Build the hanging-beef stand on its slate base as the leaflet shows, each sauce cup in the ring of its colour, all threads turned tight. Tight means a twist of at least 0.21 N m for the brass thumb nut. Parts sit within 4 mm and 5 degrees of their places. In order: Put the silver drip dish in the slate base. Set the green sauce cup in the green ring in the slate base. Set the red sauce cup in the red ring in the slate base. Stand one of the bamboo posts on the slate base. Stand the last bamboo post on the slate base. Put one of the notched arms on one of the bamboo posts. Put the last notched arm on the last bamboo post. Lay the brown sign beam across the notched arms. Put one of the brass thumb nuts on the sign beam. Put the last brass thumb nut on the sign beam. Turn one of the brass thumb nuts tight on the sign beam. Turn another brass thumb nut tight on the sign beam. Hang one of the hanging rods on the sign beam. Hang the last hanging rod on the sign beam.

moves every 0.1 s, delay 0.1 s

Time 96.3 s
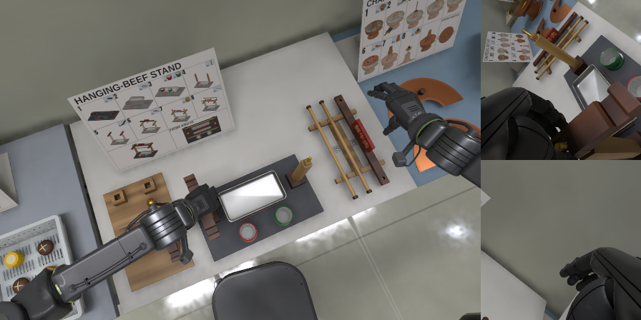C573 R579668331488594532468466588081t509488602i518586605m503584605r490584602l477583589e647632244 L477699280478597511417488445022t509477607i519443605m503441605r490433602l477431592e407647219

L499507498
L499507499
L500506499
L500506499
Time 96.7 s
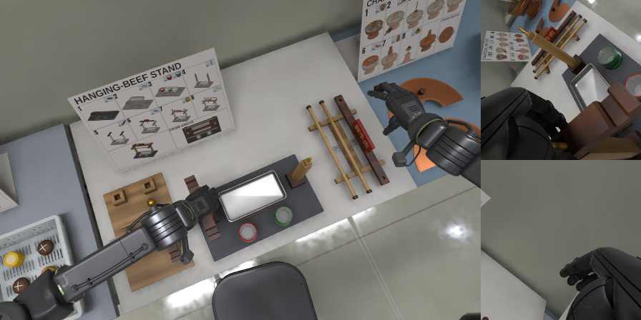C573 R579668331488594532468466588081t509488602i518586605m503584605r490584602l477583589e647632244 L477701280478597511417488445022t509477607i519443605m503441605r490433602l477431592e407648219

L500506499
L499506499
hold
hold
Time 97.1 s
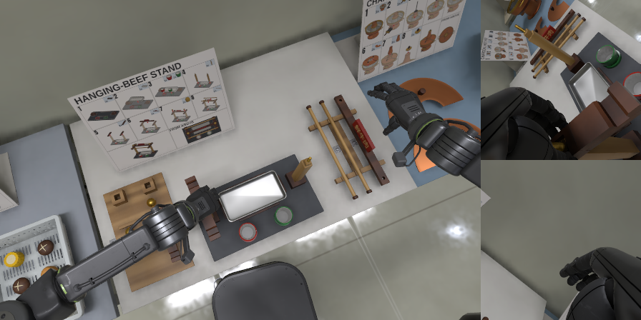C573 R580668331488594532468466588081t509488602i518586605m503584605r490584602l477583589e647632244 L477703280478597511417488445022t509477607i519443605m503441605r490433602l477431592e408649219

L500501498
hold
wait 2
L499501499t497502499i500489500m500490500
Lt495519498i500490500
